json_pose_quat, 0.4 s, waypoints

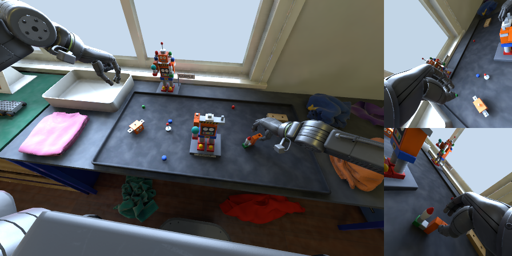R 499 -207 81, 18 11 -98, 84 50 21, 28, tips 13 19 104, 20 59 105, 5 60 105, -9 33 55, -18 32 50. L 495 321 281, 0 0 -100, -87 49 0, 6, tips 13 -30 105, 20 -48 106, 5 -49 105, -8 -34 56, -18 -33 50. Base. Camera 127 11 555, 61 9 -79, 14 -99 0
{"right": {"position": [0.499, -0.207, 0.081], "rotation": [0.052, 0.490, 0.865, 0.092], "gripper": 0.028, "thumb": [0.013, 0.019, 0.104], "index": [0.020, 0.059, 0.105], "middle": [0.005, 0.060, 0.105], "ring": [-0.009, 0.033, 0.055], "little": [-0.018, 0.032, 0.050]}, "left": {"position": [0.495, 0.321, 0.281], "rotation": [0.002, -0.503, 0.864, -0.001], "gripper": 0.006, "thumb": [0.013, -0.030, 0.105], "index": [0.020, -0.048, 0.106], "middle": [0.005, -0.049, 0.105], "ring": [-0.008, -0.034, 0.056], "little": [-0.018, -0.033, 0.050]}, "base": [0.000, 0.000, 0.000]}

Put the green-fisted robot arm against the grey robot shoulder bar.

{"right": {"position": [0.499, -0.207, 0.072], "gripper": 0.031, "thumb": [0.013, 0.018, 0.104], "index": [0.020, 0.061, 0.105], "middle": [0.005, 0.061, 0.105], "ring": [-0.009, 0.034, 0.055], "little": [-0.018, 0.033, 0.050]}, "left": {"rotation": [0.003, -0.503, 0.864, -0.001], "gripper": 0.005, "middle": [0.005, -0.048, 0.105], "little": [-0.018, -0.033, 0.051]}}
